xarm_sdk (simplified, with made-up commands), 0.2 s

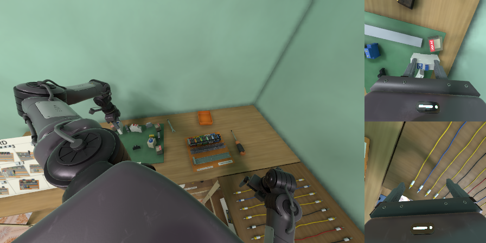R 432 -102 59, 0 0 -100, 0 -100 0, 110. L 205 736 92, 0 0 -100, 55 84 0, 44. Base. Head 43 48. Camera 112 59 713, 49 45 -75, 68 -73 0
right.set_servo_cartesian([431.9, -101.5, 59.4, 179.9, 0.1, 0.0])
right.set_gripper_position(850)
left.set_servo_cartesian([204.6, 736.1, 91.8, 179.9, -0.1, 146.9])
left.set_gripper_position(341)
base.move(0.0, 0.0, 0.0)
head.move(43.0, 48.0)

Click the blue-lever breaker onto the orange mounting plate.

right.set_servo_cartesian([431.3, -102.1, 59.6, 179.9, 0.1, 0.0])
left.set_servo_cartesian([205.3, 731.8, 138.6, 180.0, -0.1, 145.9])
left.set_gripper_position(266)
base.move(-0.1, 0.0, 0.0)
